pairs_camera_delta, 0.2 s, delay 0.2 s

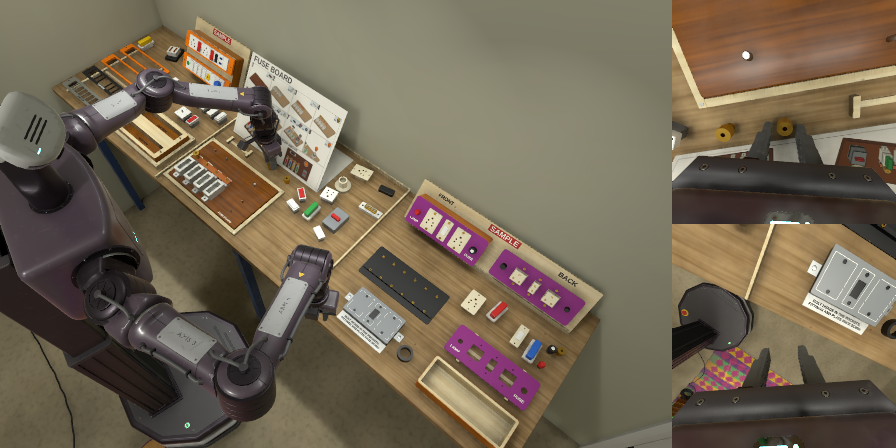R -51 233 1198, -1 53 85, 98 16 -9, 37. L -225 -211 1596, 0 54 84, -55 -70 45, 32. Base. Camera 1270, 0 -53 -85

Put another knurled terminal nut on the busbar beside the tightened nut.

R: position x=-1 y=+0 z=-1 rotation rx=+0.0 ry=+0.1 rz=-0.1 | L: position x=-1 y=+2 z=+3 rotation rx=+0.1 ry=+0.1 rz=+0.0 grip=-32 | base forward=+0 left=+0 turn_left=+0.0
